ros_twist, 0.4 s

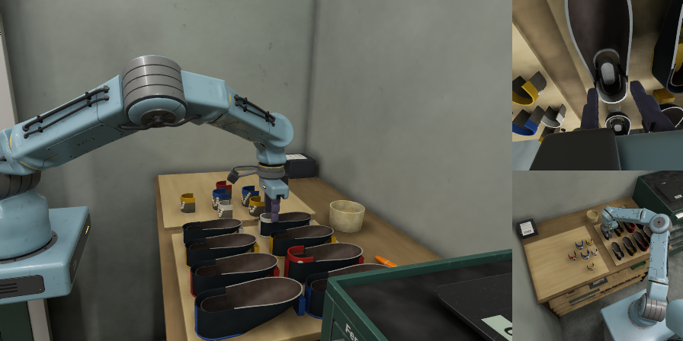R 637 -45 76, -1 0 -100, -1 -100 0, 43. Camera 357 -820 416, 29 92 -28, 96 -29 3

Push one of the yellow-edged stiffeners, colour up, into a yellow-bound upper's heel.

twist: {linear: {x: -0.001, y: 0.004, z: 0.005}, angular: {x: 0.00, y: 0.00, z: 0.00}}
gripper: {position: 0.052}
